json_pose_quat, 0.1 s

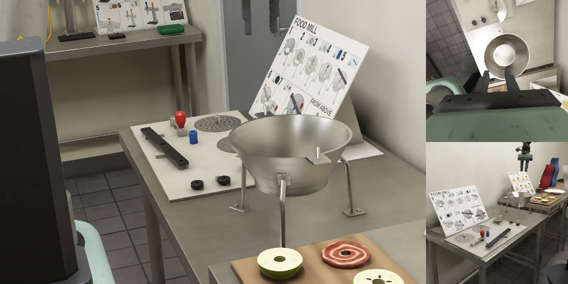R 201 -444 1171, 7 -2 -100, -19 -98 0, 34. Base. Camera -955 -29 1434, 90 -24 -36, -29 -96 -7
{"arm": {"position": [0.201, -0.444, 1.171], "rotation": [0.004, 0.995, -0.095, 0.036], "gripper": 0.034}, "base": [0.000, 0.000, 0.000]}

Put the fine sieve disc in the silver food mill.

{"arm": {"position": [0.244, -0.454, 1.146], "rotation": [0.008, 0.993, -0.112, 0.048]}}
